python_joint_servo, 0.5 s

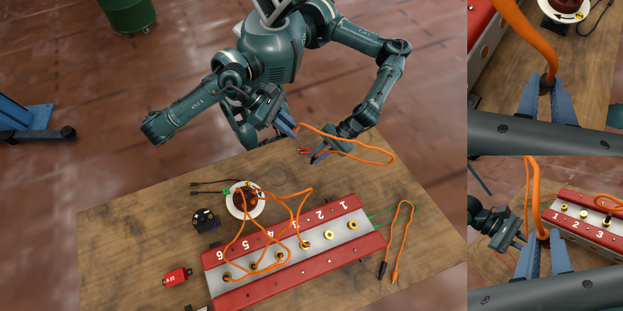R joints 106 84 -56 133 97 -74 33, 386 -255 1204, 77 34 -54, 40 -92 0, 14. L joints 91 12 -90 86 113 -50 -32, 444 -153 985, -8 -71 -70, -99 12 0, 15. Torso joints 346. Base. Camera 556 -542 1711, -38 21 -90, 61 79 -7
right.servo_j([1.849, 1.462, -0.984, 2.323, 1.693, -1.299, 0.572])
right.gripper.move(0.014)
left.servo_j([1.591, 0.217, -1.567, 1.497, 1.972, -0.865, -0.551])
left.gripper.move(0.015)
torso.move(0.346)
base.move(0.000, 0.000, 0.000)

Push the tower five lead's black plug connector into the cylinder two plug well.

right.servo_j([1.850, 1.461, -0.984, 2.324, 1.692, -1.299, 0.574])
right.gripper.move(0.000)
left.servo_j([1.592, 0.218, -1.568, 1.499, 1.971, -0.863, -0.550])
left.gripper.move(0.000)
base.move(0.012, -0.052, -0.251)
